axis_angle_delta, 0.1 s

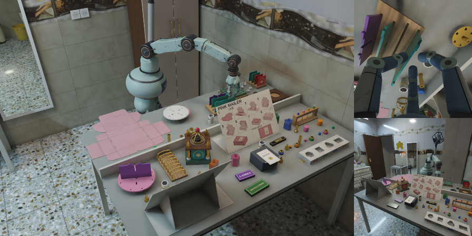R 645 -230 145, -1 0 -100, 58 -81 -1, 21, tips 0 -19 147, 16 9 146, -16 9 147. Base. Camera 708 -2217 1271, -19 81 -56, 98 21 -4

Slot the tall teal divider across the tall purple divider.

position: 0.1 -0.4 -2.5; rotation: -0.39 -0.90 0.19 0.1; gripper: 2.1; thumb: 0.0 0.0 0.0; index: 0.0 0.0 0.1; middle: 0.0 0.0 0.0
base: 0.0 0.0 0.0
